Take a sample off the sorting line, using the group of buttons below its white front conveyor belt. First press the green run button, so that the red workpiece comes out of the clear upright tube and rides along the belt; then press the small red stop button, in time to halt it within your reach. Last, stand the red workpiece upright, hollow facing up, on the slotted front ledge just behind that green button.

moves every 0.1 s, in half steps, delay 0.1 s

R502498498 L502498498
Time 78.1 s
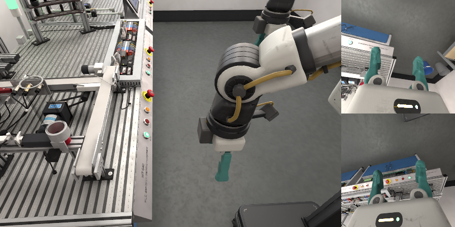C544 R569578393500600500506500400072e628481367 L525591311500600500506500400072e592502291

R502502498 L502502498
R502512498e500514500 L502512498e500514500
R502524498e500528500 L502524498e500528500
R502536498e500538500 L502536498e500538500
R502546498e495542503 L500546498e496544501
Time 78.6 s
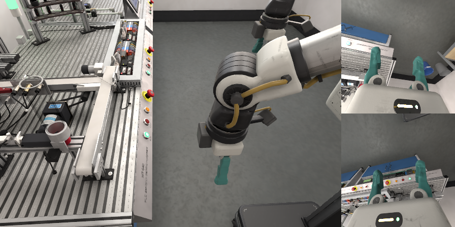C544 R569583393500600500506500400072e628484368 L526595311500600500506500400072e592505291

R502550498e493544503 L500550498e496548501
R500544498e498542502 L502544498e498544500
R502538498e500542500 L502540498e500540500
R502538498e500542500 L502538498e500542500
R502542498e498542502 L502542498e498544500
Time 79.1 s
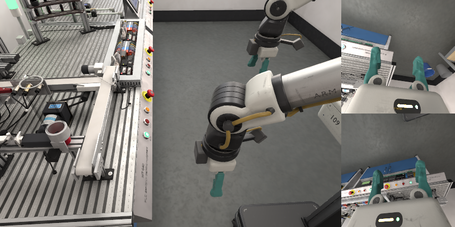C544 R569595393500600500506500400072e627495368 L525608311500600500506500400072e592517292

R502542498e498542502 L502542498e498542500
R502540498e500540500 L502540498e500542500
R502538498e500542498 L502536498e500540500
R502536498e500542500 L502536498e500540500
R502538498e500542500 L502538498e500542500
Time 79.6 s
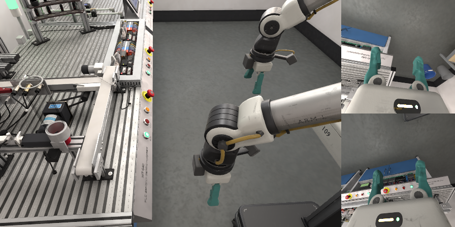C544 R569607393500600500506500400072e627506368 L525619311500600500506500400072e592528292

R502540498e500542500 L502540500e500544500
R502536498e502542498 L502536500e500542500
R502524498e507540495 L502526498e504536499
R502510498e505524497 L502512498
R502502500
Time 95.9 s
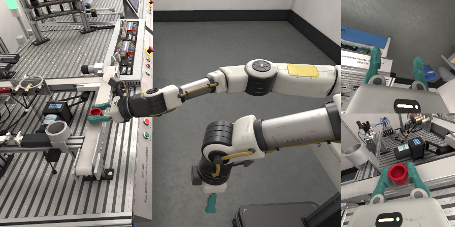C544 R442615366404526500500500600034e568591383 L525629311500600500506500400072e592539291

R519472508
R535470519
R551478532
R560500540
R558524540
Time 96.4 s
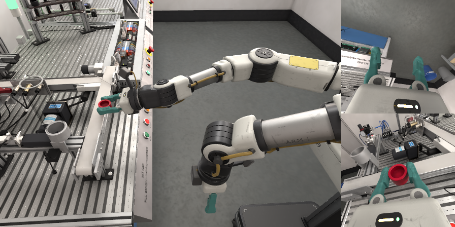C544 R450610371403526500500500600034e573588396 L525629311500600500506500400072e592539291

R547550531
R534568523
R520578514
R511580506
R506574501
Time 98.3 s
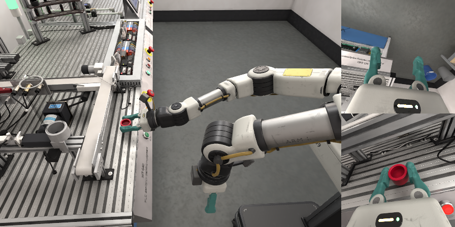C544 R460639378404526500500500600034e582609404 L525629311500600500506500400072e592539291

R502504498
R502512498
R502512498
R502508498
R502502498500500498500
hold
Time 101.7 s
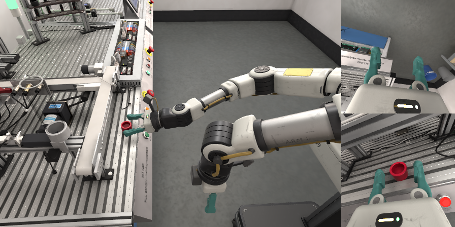C544 R464640378404527500500500600064e586610407 L525629311500600500506500400072e592539291

R574450498
R572450497
R556460496
R535472497
R517486497
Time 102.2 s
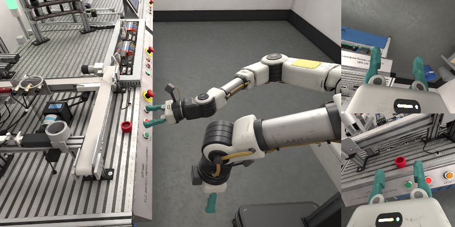C544 R482629378404527500500500600064e598605420 L525629311500600500506500400072e592539291

hold
R502496498
hold
hold
hold
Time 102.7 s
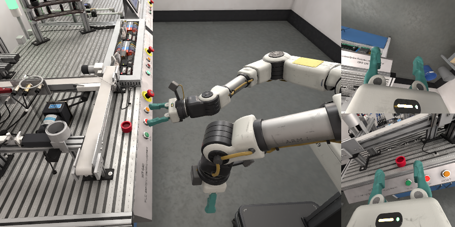C544 R484627378404527500500500600064e599604421 L525629311500600500506500400072e592539291

hold
hold
hold
hold
hold
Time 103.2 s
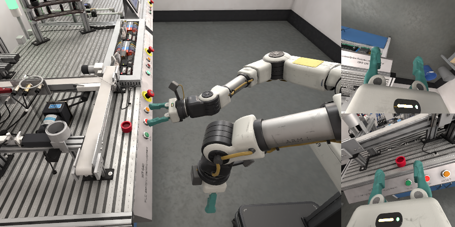C544 R484627378404527500500500600064e599604421 L525629311500600500506500400072e592539291

done
